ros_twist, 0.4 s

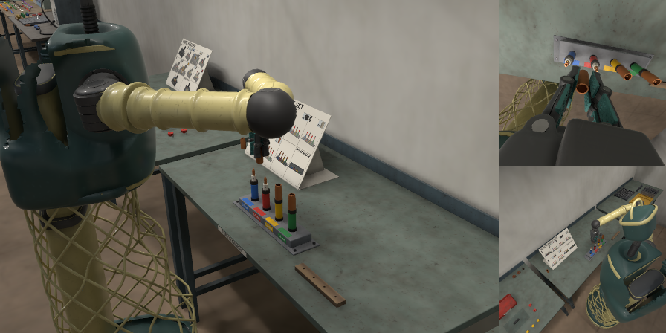R 527 -71 242, 0 0 -100, 22 -98 0, 21. Base. Camera 252 -1682 957, 13 89 -43, 98 -17 -5

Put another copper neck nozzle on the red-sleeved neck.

twist: {linear: {x: 0.022, y: -0.077, z: -0.062}, angular: {x: 0.00, y: 0.00, z: 0.00}}
gripper: {position: 0.011}
cmd_vel: {linear: {x: 0.000, y: 0.000}, angular: {z: 0.000}}
